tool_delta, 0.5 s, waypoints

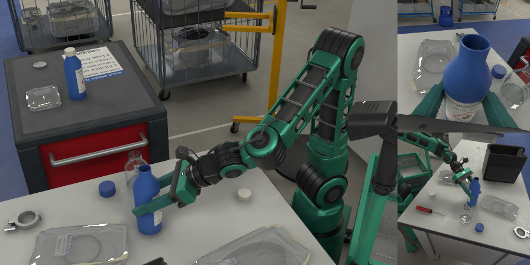R -151 856 883, -81 57 9, 11 0 99, 64. Camera 1951, 0 59 81, 100 0 0

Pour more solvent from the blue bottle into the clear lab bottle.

R539500473500500499490
